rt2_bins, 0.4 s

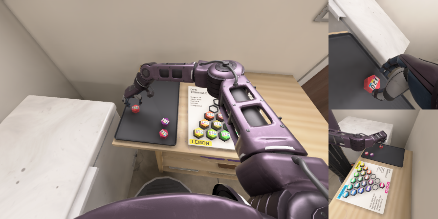R 506 110 905, 0 0 -100, -2 100 0, 40, tips 12 13 104, 20 65 105, 5 66 106, -8 34 56, -18 33 50. Base. Camera 124 -7 1387, 57 -5 -82, -8 -100 0

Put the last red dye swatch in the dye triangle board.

0 128 128 116 128 127 124 127 128 128 128 128 128 128 128 128 128 128 128 128 128 128 128 128 128 128
